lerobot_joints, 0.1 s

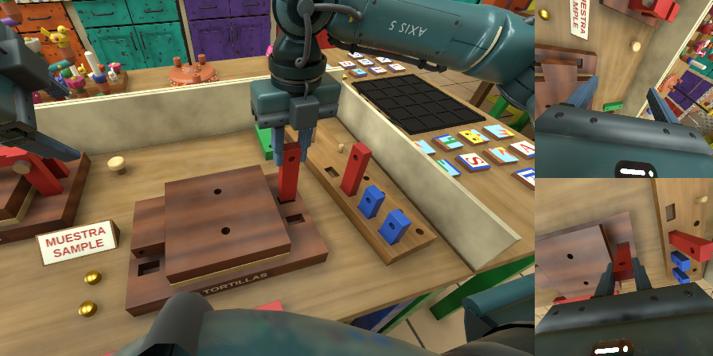R joints 98 41 -81 113 -78 101 73, 396 -144 149, -1 0 -100, 0 -100 0, 29. L joints 130 49 -105 120 -87 75 -15, 455 157 230, 51 -10 -86, 86 8 50, 86. Torso joints 244. Base. Head -16 46. Camera 107 -23 413, 67 -20 -71, -28 -96 0
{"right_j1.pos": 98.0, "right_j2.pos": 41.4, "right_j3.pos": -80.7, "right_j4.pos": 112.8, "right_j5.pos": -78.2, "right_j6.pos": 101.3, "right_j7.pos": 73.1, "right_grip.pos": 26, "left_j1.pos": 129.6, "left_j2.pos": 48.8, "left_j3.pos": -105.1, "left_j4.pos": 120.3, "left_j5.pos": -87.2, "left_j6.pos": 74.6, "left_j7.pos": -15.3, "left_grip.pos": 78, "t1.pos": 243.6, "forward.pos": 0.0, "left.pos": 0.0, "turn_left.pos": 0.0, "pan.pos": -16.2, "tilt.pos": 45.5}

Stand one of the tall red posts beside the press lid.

{"right_j1.pos": 97.5, "right_j2.pos": 41.5, "right_j3.pos": -81.0, "right_j4.pos": 113.1, "right_j5.pos": -79.1, "right_j6.pos": 100.8, "right_j7.pos": 73.1, "right_grip.pos": 0, "left_j1.pos": 129.6, "left_j2.pos": 48.8, "left_j3.pos": -105.1, "left_j4.pos": 120.3, "left_j5.pos": -87.2, "left_j6.pos": 74.6, "left_j7.pos": -15.3, "left_grip.pos": 78, "t1.pos": 243.6, "forward.pos": -0.2, "left.pos": 0.2, "turn_left.pos": 0.0, "pan.pos": -16.2, "tilt.pos": 45.5}
